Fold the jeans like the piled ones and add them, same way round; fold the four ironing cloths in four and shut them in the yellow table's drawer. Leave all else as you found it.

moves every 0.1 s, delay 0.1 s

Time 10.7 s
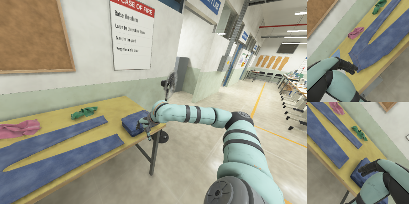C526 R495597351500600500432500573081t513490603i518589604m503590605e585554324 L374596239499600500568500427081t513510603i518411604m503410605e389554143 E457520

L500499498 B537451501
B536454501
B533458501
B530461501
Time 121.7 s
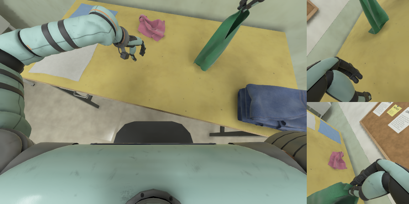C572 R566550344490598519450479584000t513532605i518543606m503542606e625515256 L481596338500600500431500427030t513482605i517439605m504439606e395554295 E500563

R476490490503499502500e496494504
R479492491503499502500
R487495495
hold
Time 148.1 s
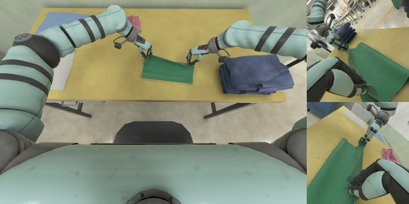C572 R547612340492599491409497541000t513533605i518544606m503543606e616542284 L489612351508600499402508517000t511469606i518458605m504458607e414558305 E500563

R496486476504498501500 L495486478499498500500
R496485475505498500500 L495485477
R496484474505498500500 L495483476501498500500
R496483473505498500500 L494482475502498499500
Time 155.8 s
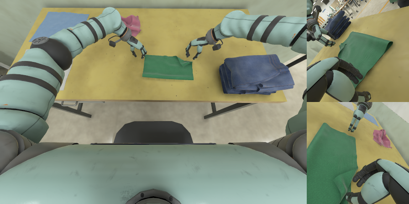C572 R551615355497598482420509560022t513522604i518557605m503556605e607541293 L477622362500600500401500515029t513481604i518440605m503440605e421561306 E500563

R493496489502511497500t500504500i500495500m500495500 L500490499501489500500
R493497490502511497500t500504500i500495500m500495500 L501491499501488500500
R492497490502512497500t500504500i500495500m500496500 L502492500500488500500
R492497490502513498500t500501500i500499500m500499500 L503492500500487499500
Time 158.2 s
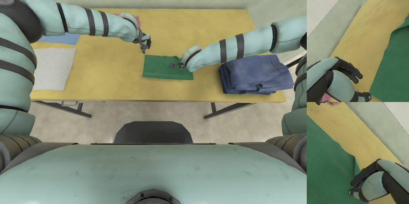C572 R538622342500600500519500598004t512531605i518547606m503547605e595538302 L488615367500600500452500412030t512482604i518439605m503439605e421538309 E500563

R500506500 L503504501500488500500
R500505500 L503504501501489500500
R500505500 L503503500501491500500
L501501499500495500500
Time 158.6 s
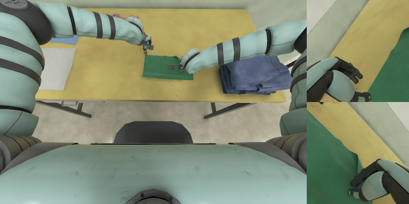C572 R538626342500600500519500598004t512531605i518547606m503547605e594541302 L489617368500600500469500405030t512482604i518439605m503439605e425541309 E500563

L500499499500498500500
hold
hold
R503499504
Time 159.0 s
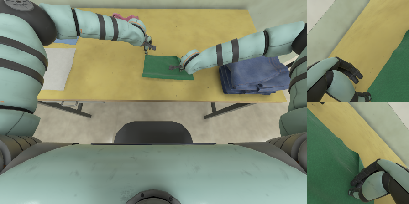C572 R538626342500600500518500598004t512531605i518547606m503547605e594541302 L490618368500600500474500404030t512482604i518439605m503439605e426541310 E500563

R506499508
R507498510
R507498511
R508498512e500497500
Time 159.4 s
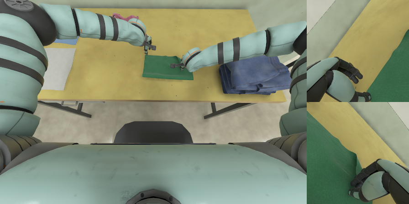C572 R540627345500600500518500598004t512531605i518547606m503547605e595541301 L490618368500600500474500404030t512482604i518439605m503439605e426541310 E500563

R509498513
R509498513
R509499513
R509499513
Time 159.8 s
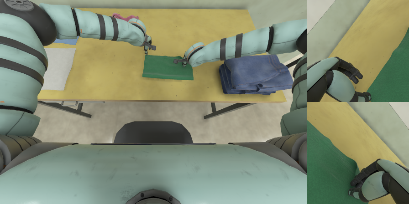C572 R544626352500600500518500598004t512531605i518547606m503547605e596540301 L490618368500600500474500404030t512482604i518439605m503439605e426541310 E500563

R509498513
R508498512
R508498512
R507498511
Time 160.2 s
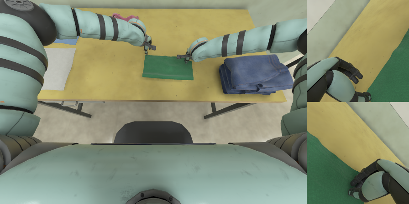C572 R548627358500600500518500598004t512531605i518547606m503547605e596541301 L490618368500600500474500404030t512482604i518439605m503439605e426541310 E500563

R506498508
R503498504
hold
hold
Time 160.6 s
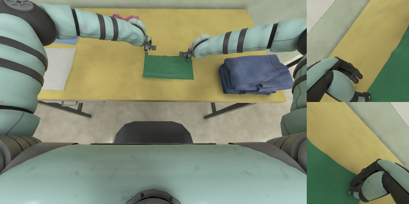C572 R551627362500600500518500598004t512531605i518547606m503547605e596541301 L490618368500600500474500404030t512482604i518439605m503439605e426541310 E500563

hold
R500495499500498500500t500495500i500505500m500505500 L499500500500496500500t500497500i500502500m500501500
R500491500500497500500t500490500i500511500m500511500 L499502501500491500500t501489498i500507499m500503499
R501489501500495500500t500490500 L500503501500488500500t500496500i500503500m500501500
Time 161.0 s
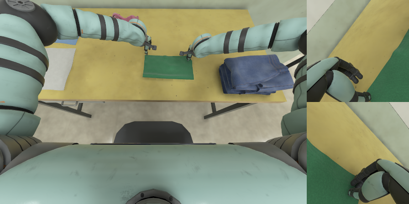C572 R551625362500600500517500599007t512529605i518549606m503549605e597540300 L490618369500600500478500402029t513481604i518440605m503440605e427542310 E500563

R501489502500493500500 L500504501500487500500t501488497i500508498m500504499
R501491505500493500500m500503500e500495500 L499504501500489500500t500504501i500498501m500500501
R502494509500493500500e497496502 L498503500501492500500
R501496510501494500500 L499502499501495500500
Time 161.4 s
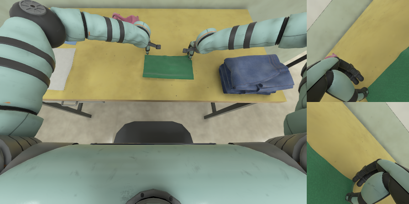C572 R552622364500600500507500600025t512521605i518558606m503558605e598537300 L489621370500600500495500400018t513474603i518445605m503442605e430543310 E500563

R500497508501495500500 L499501499500497500500i500498500
R500498504 L499500499
hold
hold
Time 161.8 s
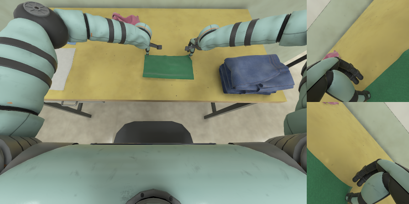C572 R552621367500600500501500600025t512521605i518558606m503558605e597537300 L489621369500600500499500400025t513479604i518442605m503441606e431544310 E500563

hold
R499503499 L500503499
R498508500 L500508499
R497510501 L500510498e506506500
R497509501 L500509498
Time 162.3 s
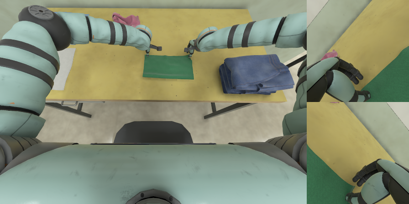C572 R552624368500600500501500600025t512521605i518558606m503558605e597538300 L490624370500600500499500400025t513479604i518441605m503441606e432546310 E500563

R499505500 L500504498
hold
L499498499
hold
hold
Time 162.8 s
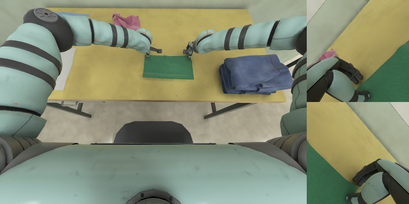C572 R551627368500600500501500600025t512521605i518558606m503558605e596541301 L490627369500600500499500400025t513479604i518441605m503441606e433547310 E500563

hold
hold
L499498499
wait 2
L499499499
R499501499 L499501499
R499503499 L499501499
R499503499 L500501499
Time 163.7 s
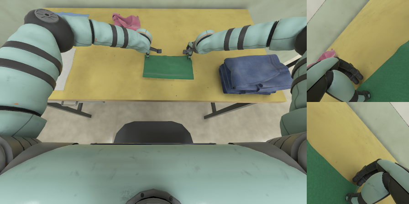C572 R551627368500600500501500600025t512521605i518558606m503558605e595541301 L490627370500600500499500400025t513479604i518441605m503441606e433547310 E500563

R499503498 L500501499
R500504498t501500500
R500503499t501499500 L499501499
R500502499 Lt500501500
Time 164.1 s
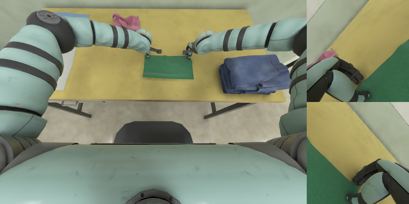C572 R551628369500600500501500600024t512521604i518558606m503558605e595542302 L490628370500600500499500400025t513479604i518441605m503441606e434548311 E500563

hold
Rt502498501
R500501499 L500501499
Ri500501499 Lt500502501
L499501499
Rt502498501i500501500
Rt502497500 Lt500502500
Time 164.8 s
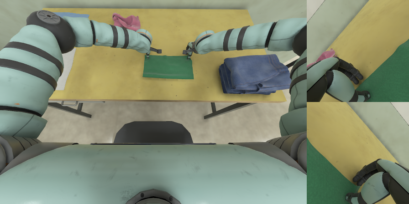C572 R551628369500600500501500600025t512521604i518558605m503558605e595542302 L490628370500600500499500400025t513479605i518441605m503441606e434548311 E500563

Rt501502500i500499500m500497500 Lt500498500i500503500m500504500
R499502498t500505500i500495500m500495500 Lt500495500i500505500m500506500
R499501497t500504500i500495500 L499501497i500505500
R499501496t500504500i500495500m500495500 L499501497t500495500i500506500m500506500
Rt501504500i500495500m500495500 L499501498t500495500i500506500m500506500
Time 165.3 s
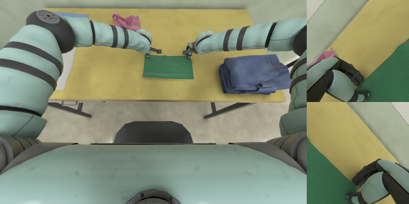C572 R551628369500600500501500600019t512523605i518556605m503555605e595542302 L490628370500600500499500400018t513477605i518445606m503446606e433548311 E500563

R500501497t501504500i500495500m500495500 L499501498t500495500i500506500m500506500
R500502497t501504500i500495500m500495500 L499501497t500495500i500506500m500506500
R500502497t501504500i500494500m500495500 L499501497t500494500i500506500m500506500
R500501496t501504500i500494500m500495500 L499501498t500494499i500506499m500507499
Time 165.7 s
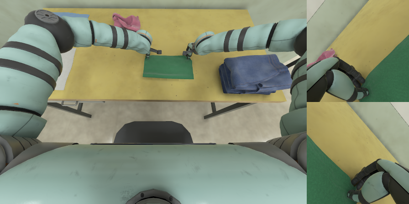C572 R551628368500600500501500600010t512527604i518551606m503549605e596542301 L490627369500600500499500400008t513473605i518452606m503452606e433548311 E500563

Rt500504500i500494500m500494500 L499501498t500494500i500507499m500507499
R500502497t500504500i500493499m500494500 L499501497t500493500i500506499m500507499
Rt500505500i500492498m500494500
Rt500505500i500493498m500494499 L499501499t500492499i500503499
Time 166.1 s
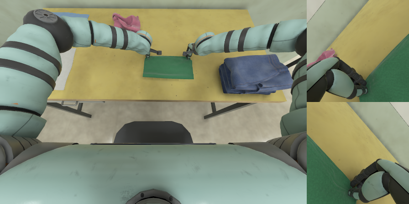C572 R551628367500600501501499600001t512531605i518545606m503544606e597542301 L490627368500600500499500400000t513468605i518459605m503458606e432547311 E500563

R500502498t500506500 L499501499t500488497i499504499m501505498
R500502498t500507499m501497499 Lt502477490i498512494m501510494
Rt500509499 Lt504465482i496520489m502514492
Rt501511497i499496499m501494498 Lt505462478i497521487m501515491
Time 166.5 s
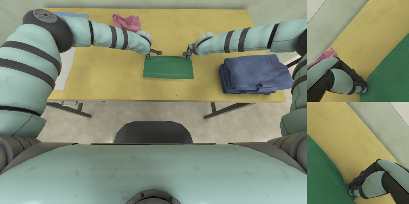C572 R551628366500600501501499600000t512532606i518540605m503541607e597542301 L490627368500600500499500400000t513466606i518461604m504459607e432547311 E500563

R500502499t502523490i498488494m501490495
Rt504536481i496479488m501485491
Rt505539478i496477486 Lt507468480i497517489
Rt506538479m502486491 Lt507468481
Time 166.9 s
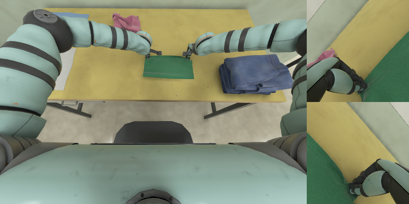C572 R551628366500600501501499600000t511535605i518538604m503540607e597542301 L490628367500600500499500400000t510461604i517464603m503462605e432548311 E500563

Ri496480487
hold
hold
R501501500t506534481i497483489m502486492 L499499501t506470482i497516490m502510493
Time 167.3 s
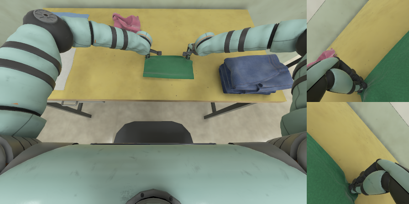C572 R551628366500600501501499600000t511537605i518536603m503541607e597542301 L490628367500600500499500400000t511460604i518464603m503462605e432548311 E500563

R501501501t504518492i499497498m501499498 L500499502t504486492i499503497m500497499
R500501502t502491500i500516502m500516500 L500499502t502512500i501482503m500481501
R500501502t502477500i501526502m500525499 L500499502t502526501i501472502m500476500
R500500502t502475500i500523501m500524499 L499499502t503527503i501473502m500478501
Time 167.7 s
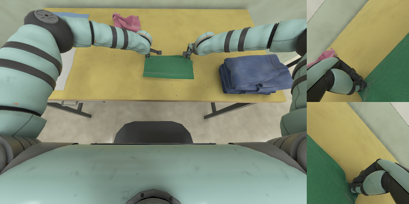C572 R551628367500600500501500600000t511538604i518541605m503544606e596542301 L490628368500600500499500400000t510459602i518460604m503457605e433548311 E500563

R500500502t502470498i499523499m501518498 L499498502t502523501i499480500m501482499
R500501501t501476497i499511499m501507499 L500499502t501517500i499489500m501490500
R499500501t500481497i500505500m501502500 L500499502t500514499i499496500m501496500
R499499501m500499501 L499499501t500510499i500499500
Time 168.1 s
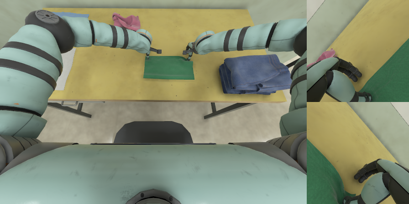C572 R552628368500600500501500600046t514510604i517568605m503569604e596542301 L490628369500600500499500400041t513486605i518433606m503433605e433548310 E500563

R499499501t500498500i500499501 L499499501i500501500
Rt500508502
R500499500t500511502 Lt500501500
Rt499509502 Lt500496501
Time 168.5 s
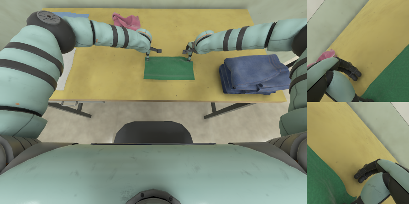C572 R551628369500600501501499600053t513502603i518567606m503568605e595542301 L490628370500600500499500400050t513495604i518432606m504432606e434548310 E500563

Ri500500499 Lt500494501
Rt499503501 L500498499t500494501
Rt499503501 Lt500495501
Rt499503500i500501500 Lt500496500
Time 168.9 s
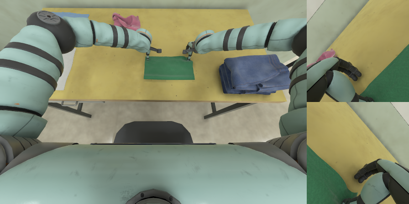C572 R551628369500600500501500600045t513509605i518567605m503568605e595542301 L490627370500600500499500400046t513491605i518432606m504432606e434548311 E500563

R500500499t499503500 Lt500497500
R500498499500499499500 L499497499
R500489500500495499500t500503500 L499488500500504500500
R500481500500492500500 L500481500500508500500t500500499
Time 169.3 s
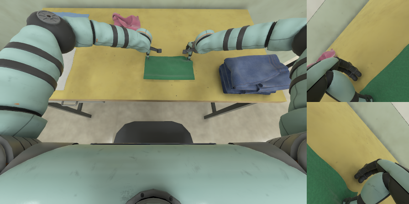C572 R551628369500600500500500600044t512511605i518568605m503568605e595542301 L490627370500600500499500400043t513488605i518432606m504432606e434548311 E500563

R499483499500490500500t500500499 L500484498500510500500t500501500
R499490498500488500500t500499500 L499490498500510500500t500502500
R499493499500488500500t500498500 L499494498500511500500
R499495499500488500500 L500495499500512500500
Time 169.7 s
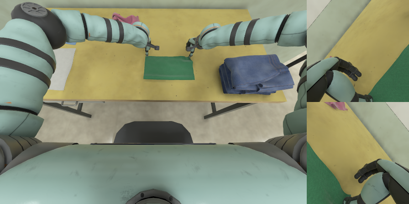C572 R551622369501600500485500599043t512512604i518568605m503568605e597537300 L490621370500600500485500401043t513488604i518432606m504432606e430544310 E500563

R499496498500487500500 L501496498500513500500
R499496497500486500500 L501496497500514500500
R499496497500485500500e494491503 L501496497500514500500
R498496496499485500500e494492503 L501496497500515499500
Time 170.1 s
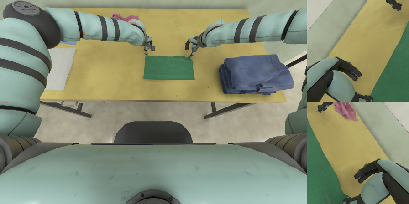C572 R551620369501600500466500594044t512511605i518568605m503568605e598535299 L490620370499600500466500406044t513489605i518432606m504432606e427543310 E500563

R498496497500485500500e497498502 L501496497500515499500
R498497497500485500500 L502497496500515500500e500499500
R498497497500485499500 L502497496500516500500
R498498496500484500500 L502497496500516500500
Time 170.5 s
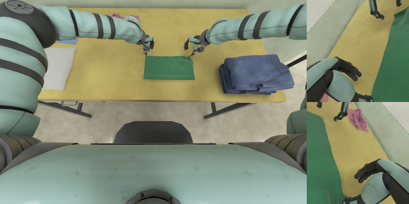C572 R551619368501600500445501584044t512511605i518568605m503568605e598533299 L491619369500600500445500417044t513489605i518432606m504432606e425543309 E500563

R499498496500484500500 L502498496500516500500
R499498496500484500500 L501498497500516500500
R498499497500484500500 L501499497500516500500
R498499497501484500500 L501499497500516500500
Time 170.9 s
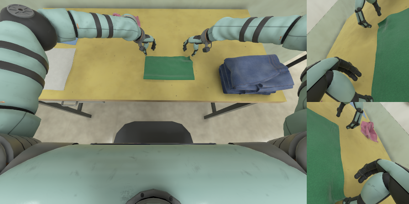C572 R550619368501600499427501568044t512511605i518568605m503568605e602542297 L492619368500600500426500432044t513489605i518432606m504432606e423545309 E500563

R498498497501484500500 L500500496500516500500
R498499497500485500500 L500500496500516500500
R498500497500485500500 L501500497500515500500
R498500497500485500500 L501500497501515500500
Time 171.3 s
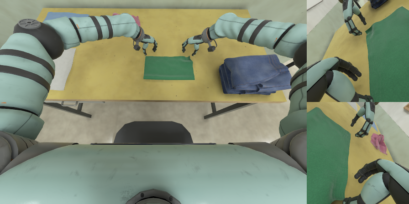C572 R550620367501600500413501548044t512511605i518568605m503568605e602549296 L493619367500600500412500452044t513489605i518432606m504432606e423552308 E500563

R499500497500486500500 L501500497501514500500
R498500498500486500500 L501500497500514500500
R498500498500487500500 L501500497500514500500
R498500497500487500500 L501501497500513500500
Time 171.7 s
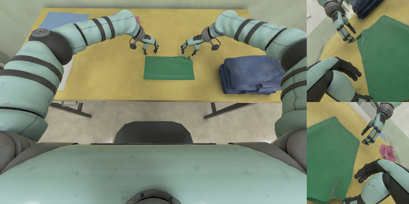C572 R549620366500600500404500527044t512511605i518568605m503568605e599554298 L494620367500600500404500473044t513489605i518432606m504432606e426558308 E500563

R499500497500488500500 L500501497500511500500
R499501498500489500500 L500500497500511500500
R499501498500490499500 L500500498500511500500
R499500498500491499500e488510504 L501501498500509500500
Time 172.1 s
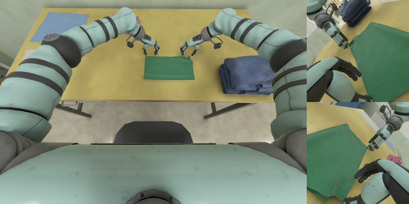C572 R549621366500600500400500509044t512511605i518568605m503568605e595557300 L494621366500600500400500492044t513489605i518432606m504432606e431561308 E500563

R499499498
R500499498500499500500 L499498498
hold
R499498498
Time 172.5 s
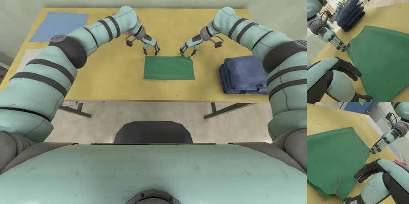C572 R549622365500600500400500501044t512511605i518568605m503568605e593559300 L494621366500600500400500500044t513489605i518432606m504432606e434561308 E500563

hold
hold
R500502499 L499502499
R500507498 L499507499
